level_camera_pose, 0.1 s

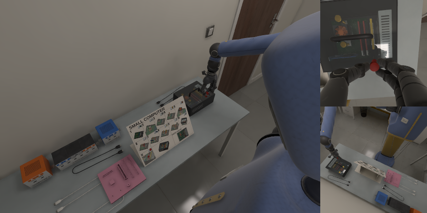R 335 926 976, 0 100 0, 89 0 46, 14, tips 0 -20 176, 15 17 178, -15 16 178. Base. Camera 1065, -2 74 67, 100 3 0
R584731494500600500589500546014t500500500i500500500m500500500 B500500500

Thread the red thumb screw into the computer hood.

R583732494500600500589500546000t500510496i500490496m500492497
